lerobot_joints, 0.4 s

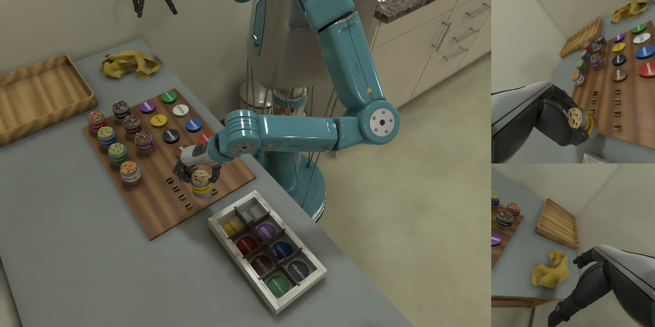R joints 16 21 -12 130 14 -100 22, 429 -228 209, 0 0 -100, 100 0 0, 96, tips 15 -12 123, 21 106 124, 4 106 125. L joints -29 37 31 122 59 -66 -19, 313 420 137, 1 0 -100, -96 27 -1, 44, tips 15 -17 124, 21 -75 125, 4 -76 125. Torso joints 403. Base. Camera 266 938 841, -7 -61 -79, -99 12 0
{"right_j1.pos": 15.5, "right_j2.pos": 21.1, "right_j3.pos": -11.7, "right_j4.pos": 129.9, "right_j5.pos": 13.8, "right_j6.pos": -99.9, "right_j7.pos": 22.5, "right_grip.pos": 100, "right_thumb_x.pos": 15.0, "right_thumb_y.pos": -12.0, "right_thumb_z.pos": 123.1, "right_index_x.pos": 21.2, "right_index_y.pos": 105.6, "right_index_z.pos": 124.3, "right_middle_x.pos": 4.0, "right_middle_y.pos": 106.3, "right_middle_z.pos": 125.3, "left_j1.pos": -28.8, "left_j2.pos": 37.3, "left_j3.pos": 31.4, "left_j4.pos": 122.3, "left_j5.pos": 58.6, "left_j6.pos": -65.7, "left_j7.pos": -18.8, "left_grip.pos": 45, "left_thumb_x.pos": 15.0, "left_thumb_y.pos": -17.4, "left_thumb_z.pos": 124.4, "left_index_x.pos": 20.9, "left_index_y.pos": -75.5, "left_index_z.pos": 125.4, "left_middle_x.pos": 4.0, "left_middle_y.pos": -76.4, "left_middle_z.pos": 125.2, "t1.pos": 402.8, "forward.pos": 0.0, "left.pos": 0.0, "turn_left.pos": 0.0}

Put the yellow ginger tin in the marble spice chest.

{"right_j1.pos": 15.5, "right_j2.pos": 21.1, "right_j3.pos": -11.8, "right_j4.pos": 129.8, "right_j5.pos": 13.7, "right_j6.pos": -99.9, "right_j7.pos": 22.5, "right_grip.pos": 100, "right_thumb_x.pos": 15.0, "right_thumb_y.pos": -12.0, "right_thumb_z.pos": 123.1, "right_index_x.pos": 21.2, "right_index_y.pos": 105.6, "right_index_z.pos": 124.3, "right_middle_x.pos": 4.0, "right_middle_y.pos": 106.3, "right_middle_z.pos": 125.3, "left_j1.pos": -39.0, "left_j2.pos": 34.7, "left_j3.pos": 46.2, "left_j4.pos": 116.2, "left_j5.pos": 72.2, "left_j6.pos": -65.7, "left_j7.pos": -35.0, "left_grip.pos": 30, "left_thumb_x.pos": 16.1, "left_thumb_y.pos": -35.8, "left_thumb_z.pos": 121.2, "left_index_x.pos": 20.3, "left_index_y.pos": -63.4, "left_index_z.pos": 123.3, "left_middle_x.pos": 4.0, "left_middle_y.pos": -69.3, "left_middle_z.pos": 124.2, "t1.pos": 402.9, "forward.pos": -0.2, "left.pos": 0.2, "turn_left.pos": 0.0}
